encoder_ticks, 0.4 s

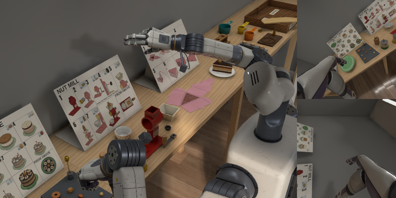R joints 101 55 -74 109 48 -34 10, 647 -158 1320, 90 5 -43, 25 74 62, 96, tips 15 -12 123, 24 105 124, 6 106 125, -10 40 66, -22 39 59. L joints -12 84 62 128 95 -103 34, 353 394 1185, 0 0 -100, -100 0 0, 96, tips 15 12 123, 23 -106 124, 6 -106 125, -10 -40 66, -22 -39 59. Torso joints 679. Base. Camera -168 913 1956, 48 -68 -55, -81 -58 1
3201,2678,1209,3284,2594,1664,2164,96,15,-12,123,24,105,124,6,106,125,-10,40,66,-22,39,59,1910,3004,2757,3504,3128,881,2430,96,15,12,123,23,-106,124,6,-106,125,-10,-40,66,-22,-39,59,679,0,0,2048

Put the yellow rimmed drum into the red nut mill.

3156,2731,1257,3255,2751,1375,2303,96,15,-12,123,23,106,124,6,106,125,-10,40,66,-22,39,59,1909,3003,2756,3505,3127,881,2430,96,15,12,123,23,-106,124,6,-106,125,-10,-40,66,-22,-39,59,680,0,0,2048
